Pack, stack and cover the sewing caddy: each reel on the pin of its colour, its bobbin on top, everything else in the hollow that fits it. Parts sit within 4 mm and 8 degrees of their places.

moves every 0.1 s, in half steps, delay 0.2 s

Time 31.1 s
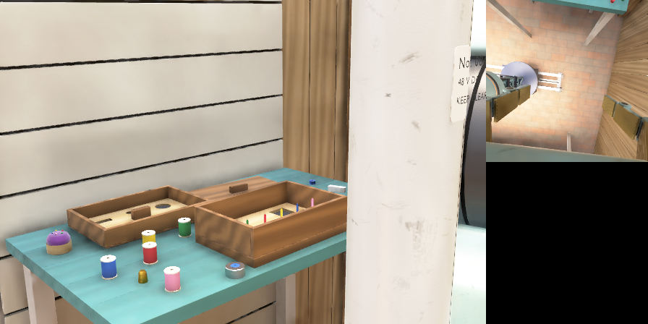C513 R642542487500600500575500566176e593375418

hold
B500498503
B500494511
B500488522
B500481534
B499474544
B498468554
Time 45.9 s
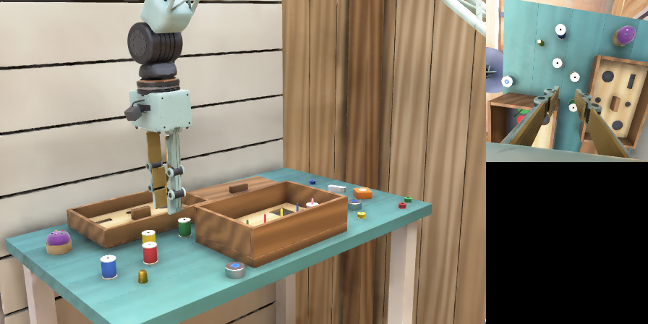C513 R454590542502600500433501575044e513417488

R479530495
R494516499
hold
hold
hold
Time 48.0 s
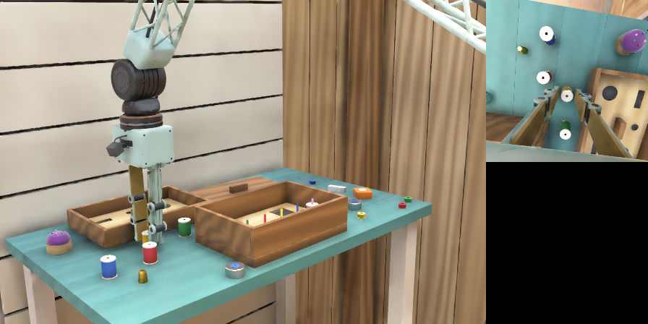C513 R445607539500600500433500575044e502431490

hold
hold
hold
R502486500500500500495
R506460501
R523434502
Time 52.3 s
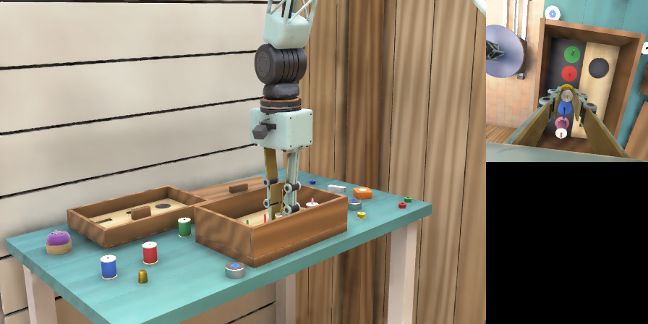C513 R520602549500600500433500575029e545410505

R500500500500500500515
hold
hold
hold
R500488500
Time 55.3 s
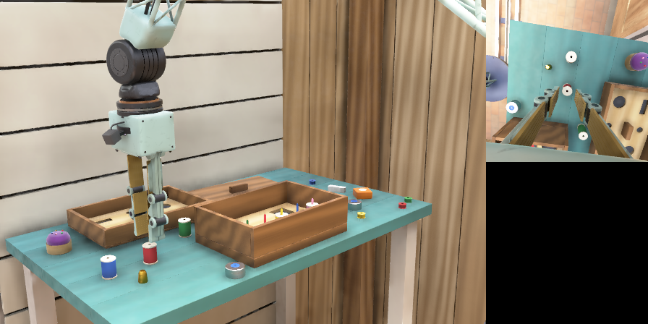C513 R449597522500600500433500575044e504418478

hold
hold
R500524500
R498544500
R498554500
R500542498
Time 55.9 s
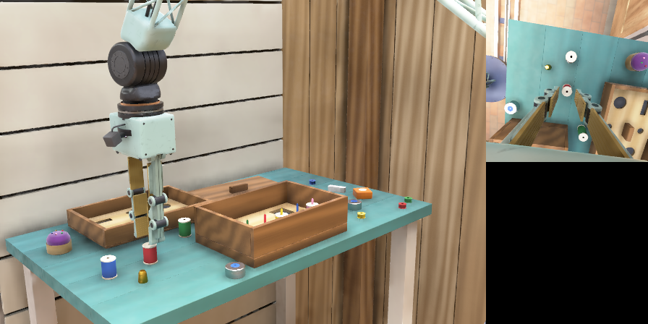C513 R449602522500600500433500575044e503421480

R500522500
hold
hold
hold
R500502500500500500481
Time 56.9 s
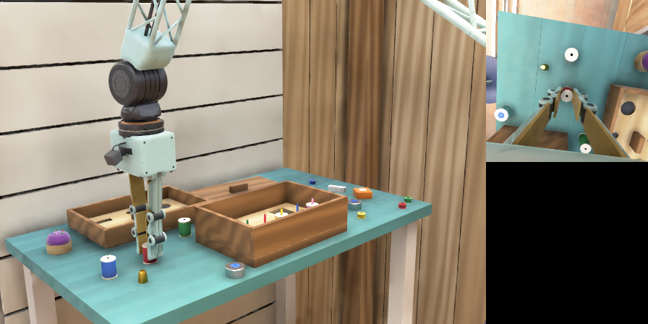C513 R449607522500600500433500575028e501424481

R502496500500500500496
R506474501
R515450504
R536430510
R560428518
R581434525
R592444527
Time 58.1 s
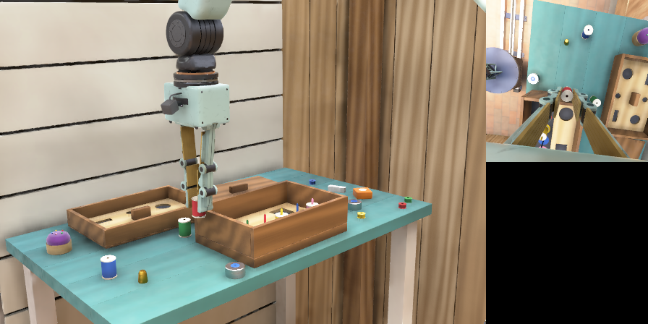C513 R480583531498600500433499575028e528402482

R605494531
R598502528
R584510527
R560520518
R535522512
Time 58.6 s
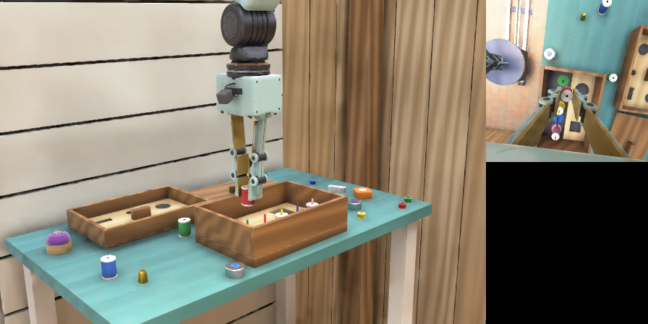C513 R505582539498600500433499575028e543397488

R515518504
hold
hold
hold
hold
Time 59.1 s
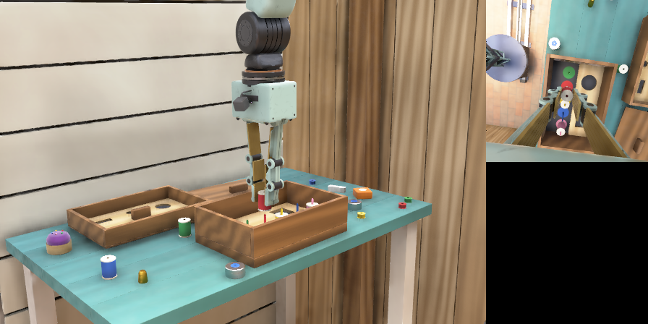C513 R510586540500600500433500574028e544399491

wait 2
R502506502
R502512502
R500518500
R500524498
R500536500
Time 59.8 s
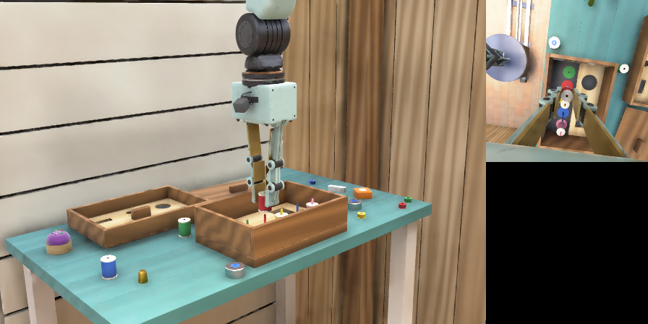C513 R510587540500600500433500575028e543400491

R500548502
R500550500
R500546500
R500534500
R500522500
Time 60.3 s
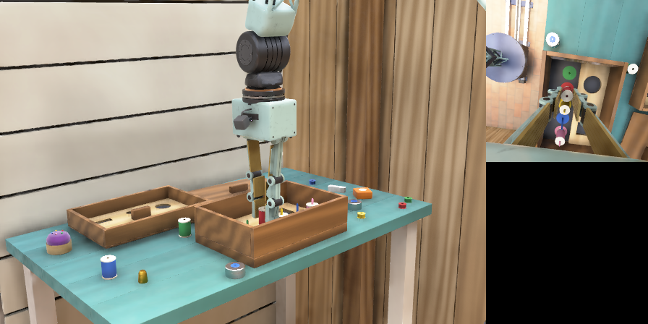C513 R510596540500600500433500575028e540406497

R500510500
hold
hold
R500500500500500500516
R500500500
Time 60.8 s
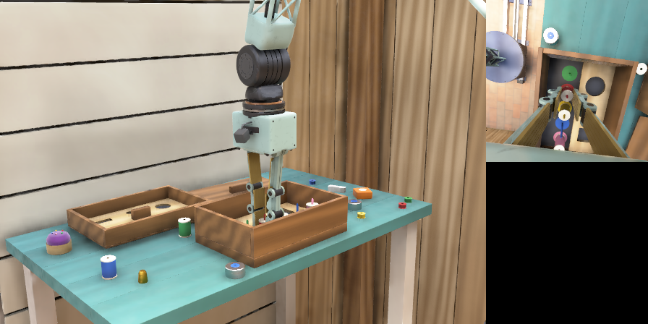C513 R510602540500600500433500575028e538410500

hold
hold
R500496500
R500474500
R498450498
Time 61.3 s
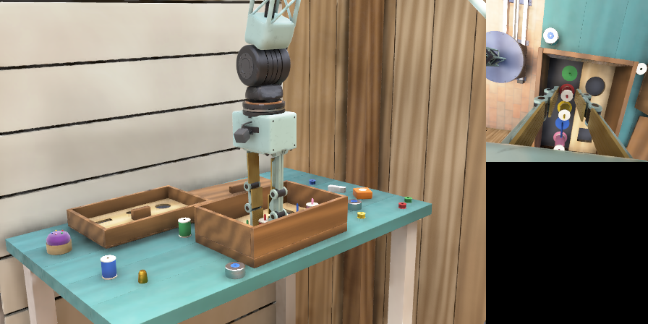C513 R510602540500600500433500575045e538410500

R491438495
R476446490
R445462477
R417472463
R397484454
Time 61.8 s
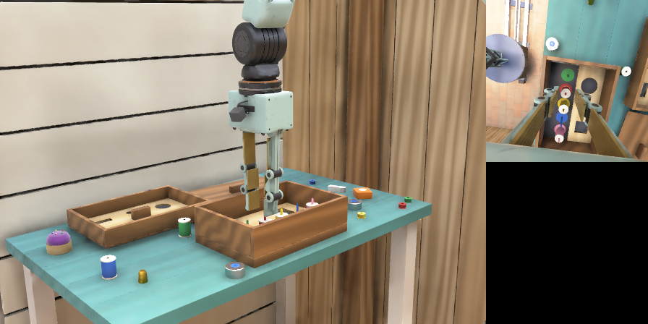C513 R507590539500600500433499575045e540402493

R393490453
R393498453
R390502451
R390504451
R390506451
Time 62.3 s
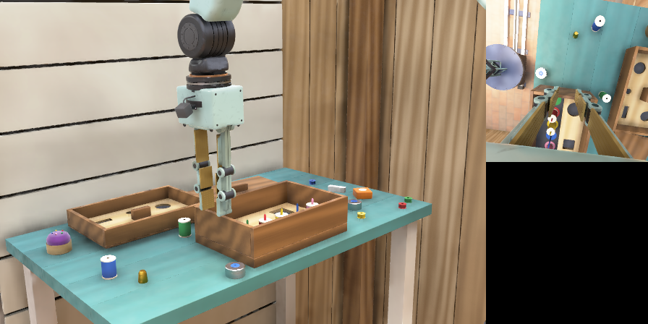C513 R481586527502600501433501575045e527402482

R391510453
R393514453
R393518453
R395524453
R402528458
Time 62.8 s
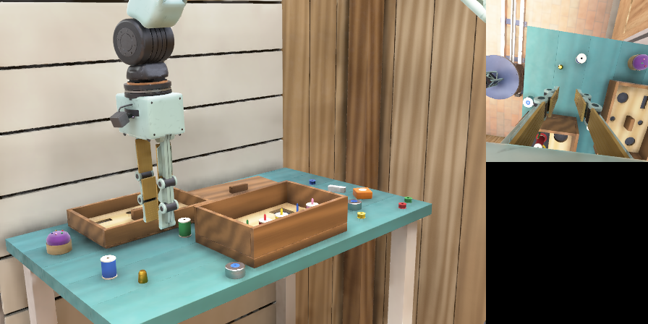C513 R450589514502600501433501575045e507411471

R417532463
R441532475
R465532486
R485520494
hold
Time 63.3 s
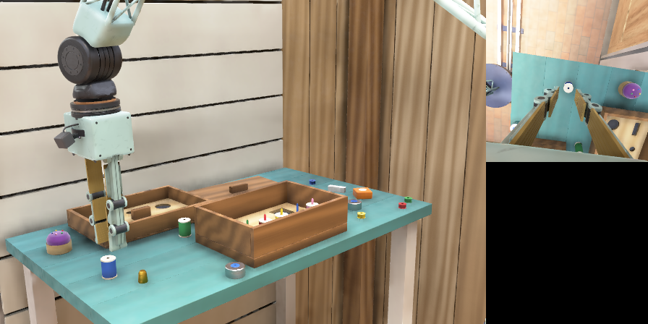C513 R432596505502600500433501575045e494420466

hold
hold
hold
hold
hold
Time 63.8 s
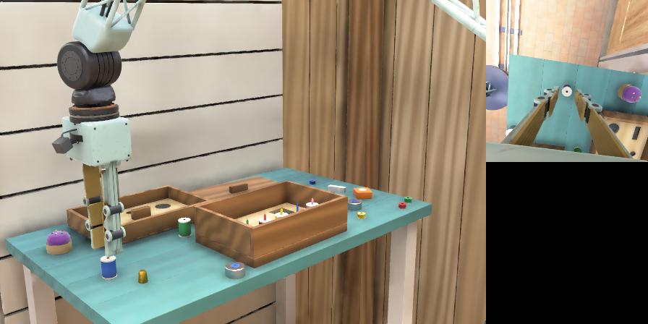C513 R431597505500600500433500575045e494420467

R500524502
R502546502
R500554502
R500540500
R500522500
hold
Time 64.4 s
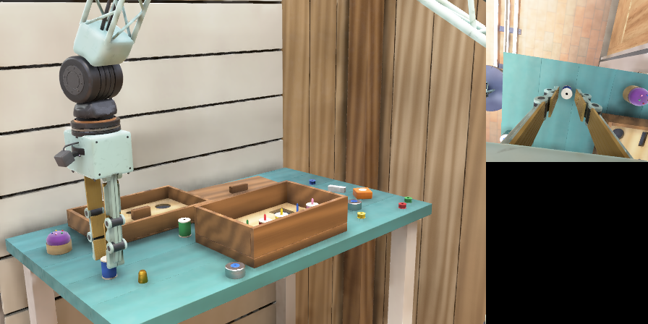C513 R431605505501600500433501575045e491426469

hold
hold
R500500500500500500480
hold
hold
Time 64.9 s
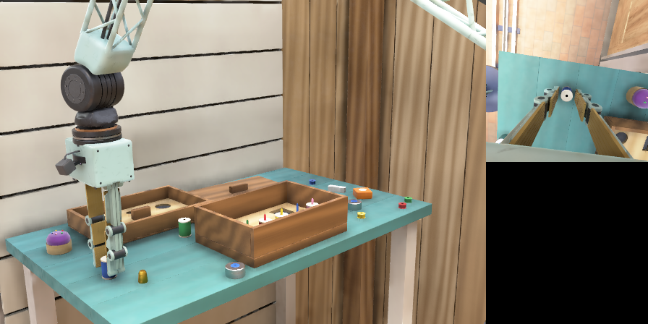C513 R431607505500600500433500575045e490427470

hold
hold
hold
R502496500
R513476506
R527452514
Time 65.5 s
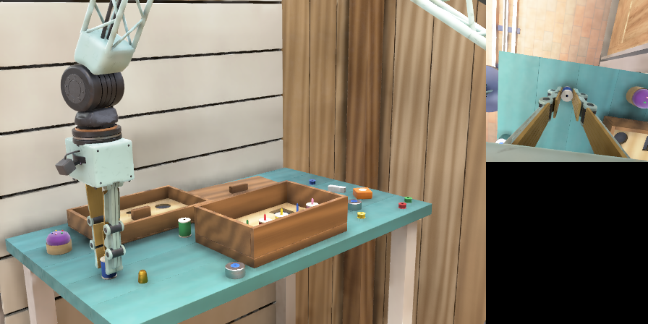C513 R431607505500600500433500575029e490427470

R553438528
R578442542
R593450549
R598456552
R600464554
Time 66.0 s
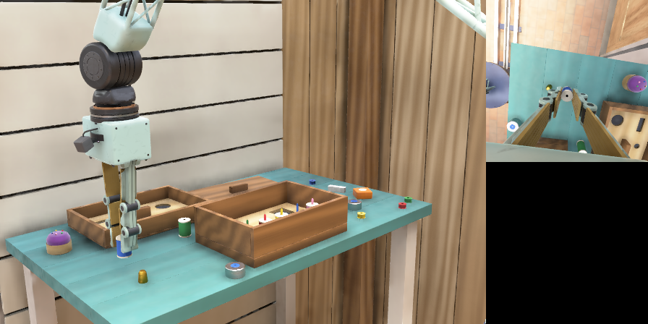C513 R444595512499600501433499574029e504414472

R602470554
R602474554
R603478556
R605480555
R607482555
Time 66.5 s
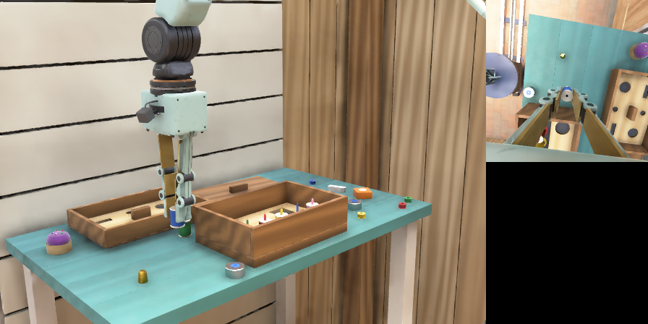C513 R467587524498600500433499575029e519406478

R605484555
R605486555
R605490555
R605492557
R607496557
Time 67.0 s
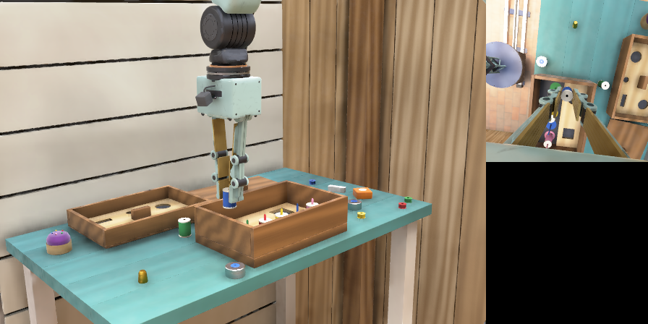C513 R497582540498600500433499574029e540399488

R605500555
R598508552
R585514547
R563522534
R538524522
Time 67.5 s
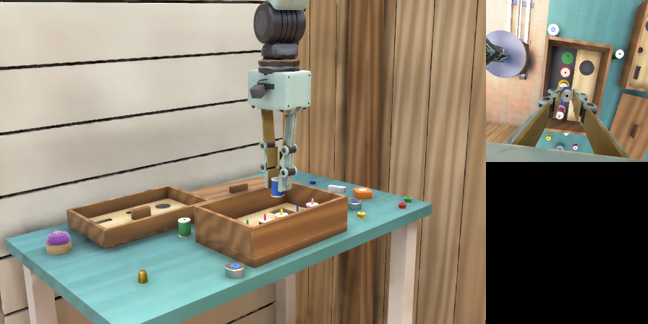C513 R520582552498600499433500575029e553399496

R516516511
R505508503
hold
hold
hold
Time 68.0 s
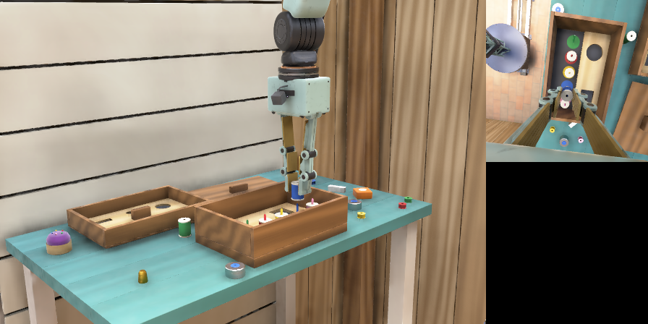C513 R530586557500600500433500575029e557401501

hold
hold
R500506500
R498512500
R498520500
R500524500
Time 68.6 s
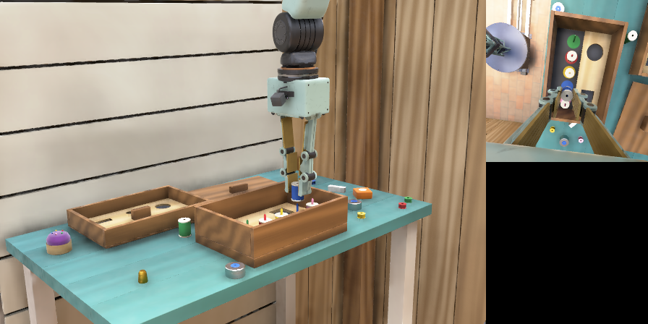C513 R530587557500600500433500575029e556402501

R500534500
R500544500
R500550500
R500546500502500502500
R500534500
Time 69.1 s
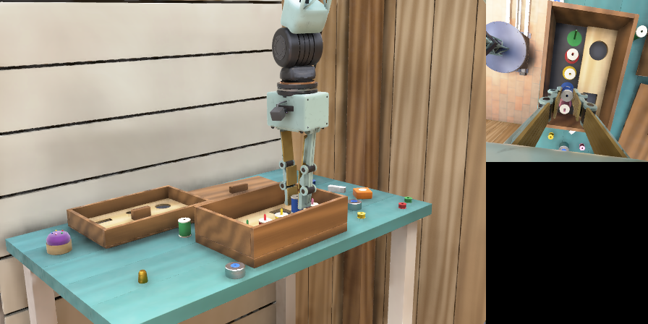C513 R530595557500600499433501575029e554406505

R500522500
R500510500
hold
hold
R500502500500500500515
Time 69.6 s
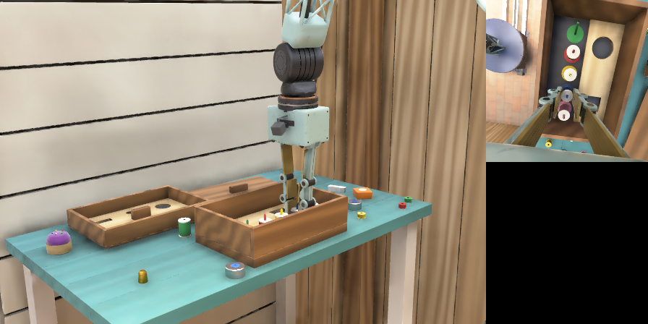C513 R529602557500600500433499575029e552411510

hold
hold
hold
hold
hold
R500496500
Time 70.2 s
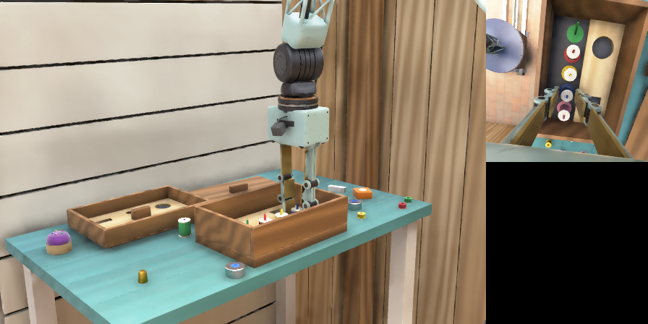C513 R529602557500600500433500575044e552411510

R500474500
R500452500
R500446498500506500500
R496458499498512500500
R482466501498522498500
R468466501498530498500
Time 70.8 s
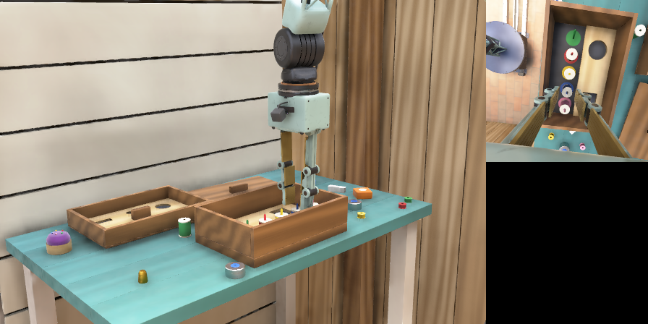C513 R529593557499600501436499577044e555405504

R448466503500536500500
R432468503500536500500
R413468502500536500500
R401472502500536500500
R395476503500538500500
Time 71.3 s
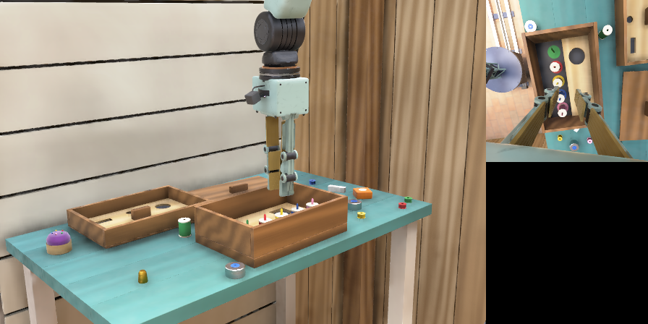C513 R517585558500600500459500591044e551403500

R391482504500536502500
R389490504500536502500
R391498502501536504500
R395510501501536504500
R401520502501536504500
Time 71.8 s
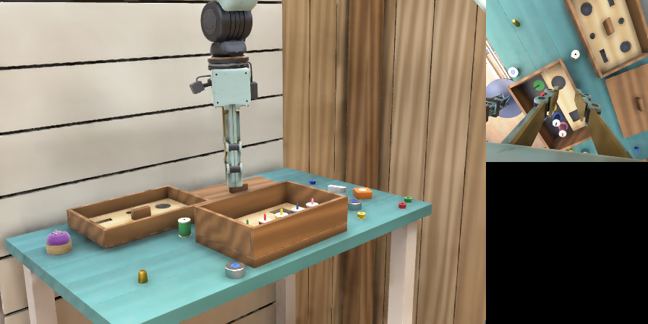C513 R487580558502600500495500600044e534408495

R413536502501536504500
R427548502501536504500
R446558503501534504500
R464560502501530504500
R482552501503522504500
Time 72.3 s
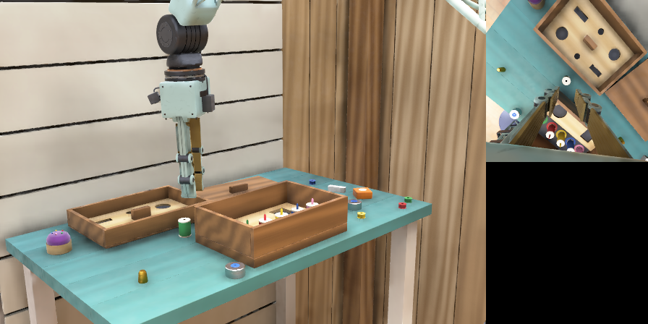C513 R466589559502600499528500596044e519420497

R494540501503516504500
R500524500
hold
hold
R502498500500500502500
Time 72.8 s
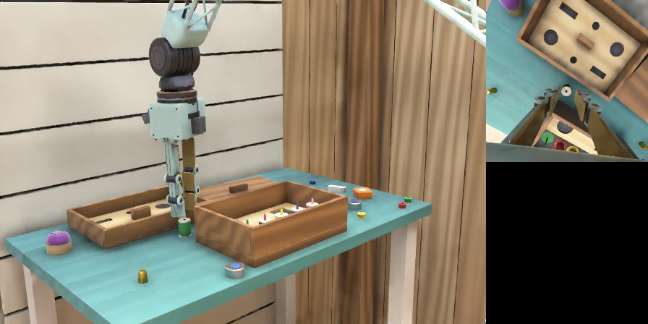C513 R463598559501600500540500592044e516426499

hold
hold
hold
hold
R498524500
R498546498
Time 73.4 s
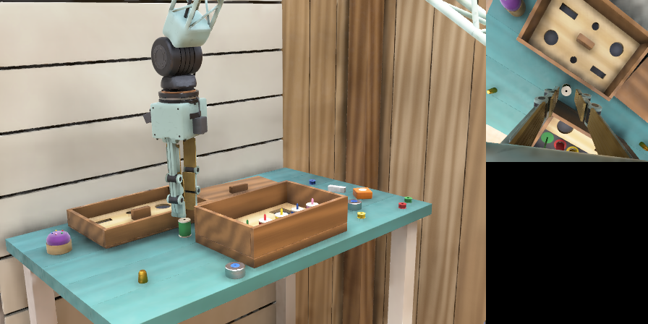C513 R464597559500600500540500592044e516425499

R498554498
R502540498
R500522500
hold
R500500500
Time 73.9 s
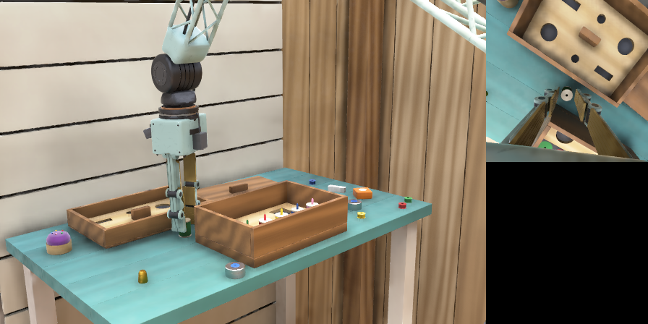C513 R463607559500600500540500592044e514431502

hold
R500500500500500500481
hold
hold
hold
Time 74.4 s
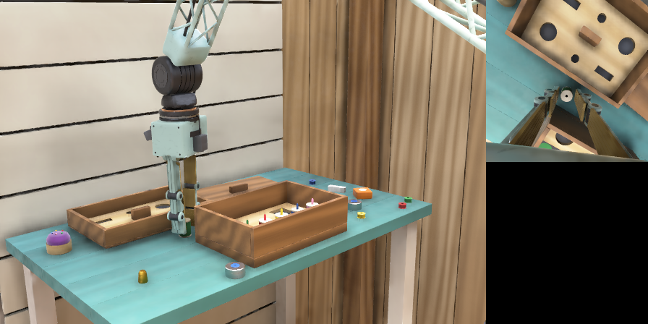C513 R463607559500600500540500592039e513432503

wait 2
R502496500500498500495
R502474500500494500500
R504446497500488500500
R509416492500480500500
R516404487500472500500
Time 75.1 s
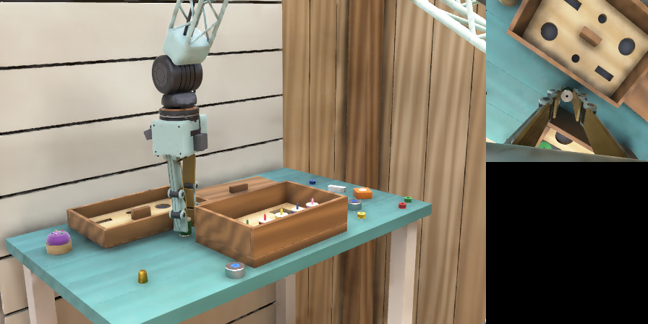C513 R464604559500600500537500593029e515428501

R529406479498466498500
R538418471498464498500
R547440464498462498500
R554456458497462496500
R557472456497462496500
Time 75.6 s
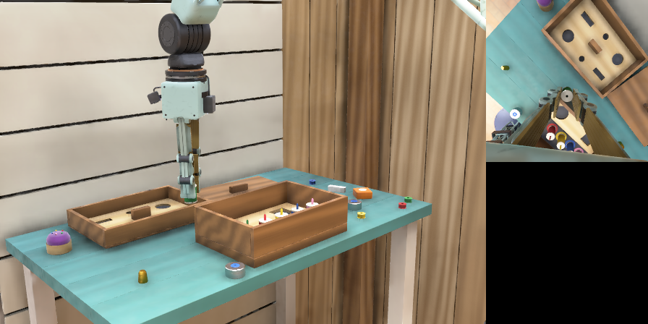C513 R469584555499600501513499599029e524413493

R561484453497464496500
R563496453497464496500
R563508455497462496500
R559516456497462496500
R556520458498464498500
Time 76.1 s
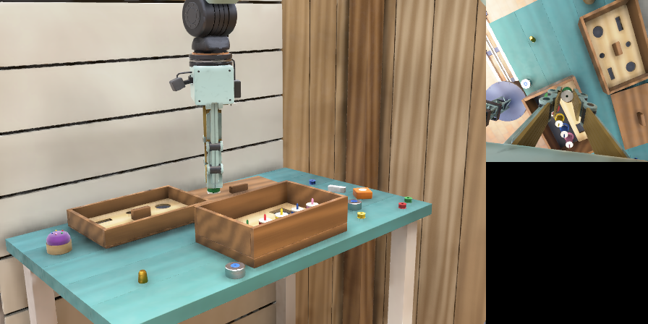C513 R485577542499600501476498597029e535399484

R549524463498464498500
R541528469498464498500
R529528479500466498500
R520522485500470498500
R511516492500478498500
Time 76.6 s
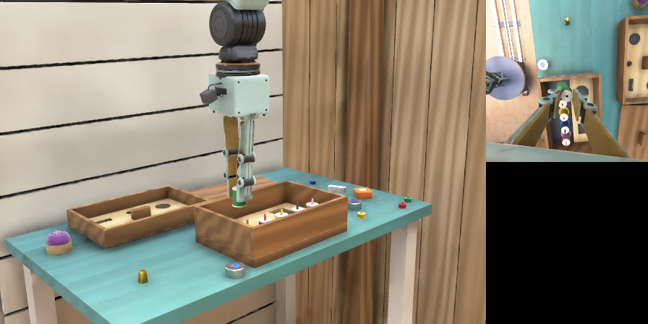C513 R497582533499600500448499586029e538397484

R506510497500484498500
R502504500
hold
hold
hold
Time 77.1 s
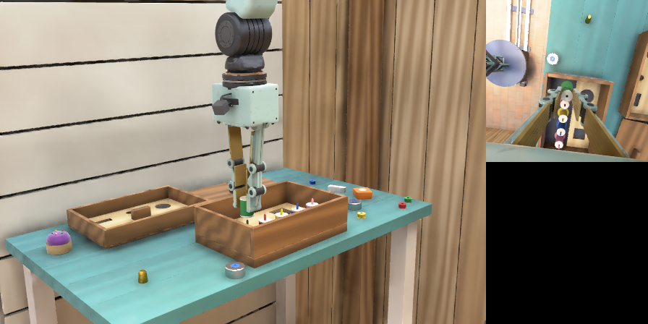C513 R500586531500600500433500575029e537399485

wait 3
R500506500
R500514500
R500520502
R500524500
R500534500
R500546500
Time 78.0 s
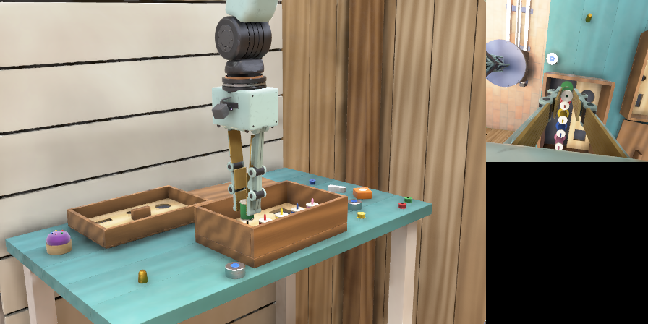C513 R500589531500600500434500575029e535401487

R500550500
R500546500
R500534500
R500522500
R502510500
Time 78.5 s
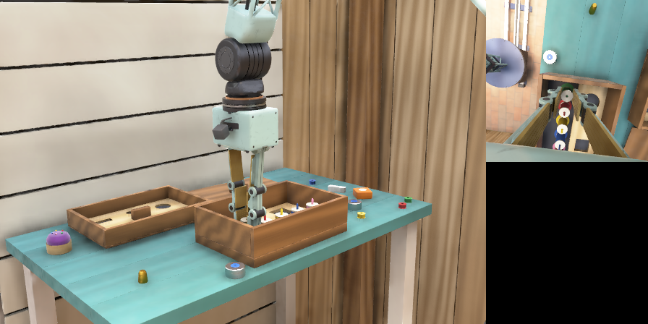C513 R500600531500600500434500575029e531409493

R500504500
hold
hold
R500502500500500500510
R500502500498500500509
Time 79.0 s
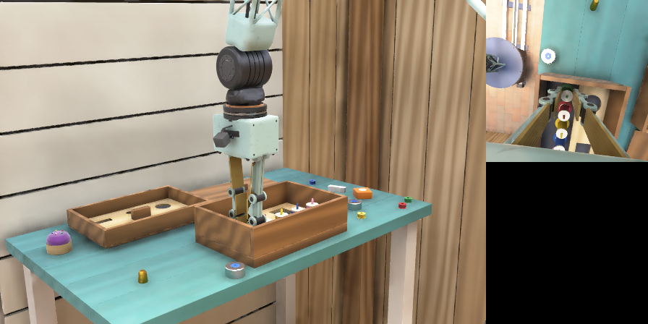C513 R500602531500600500434500575029e530409494

hold
hold
R500486500
R500462500
R504444501
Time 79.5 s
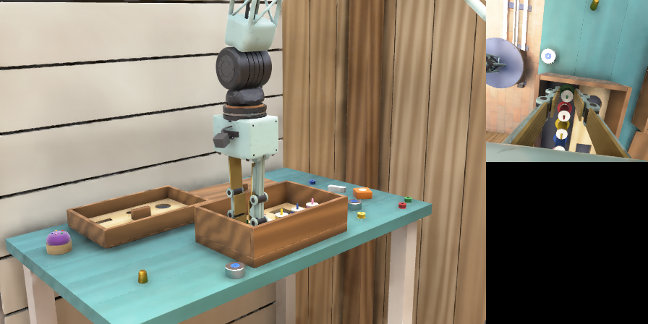C513 R500602531500600500434500575038e530409494

R509444505
R526454520500500500500
R551462536
R574470553
R583480561
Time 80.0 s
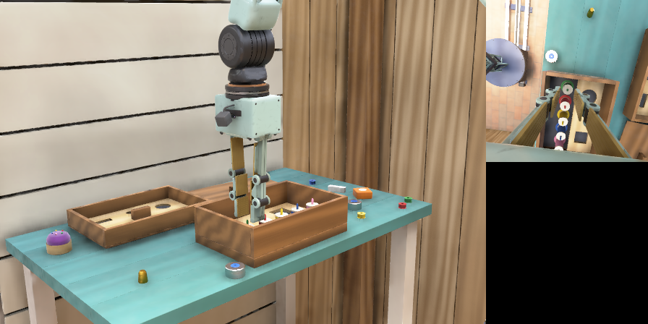C513 R504590534500600500434499575038e539400489

R588486564
R590490566
R590496566
R590500566
R590502566
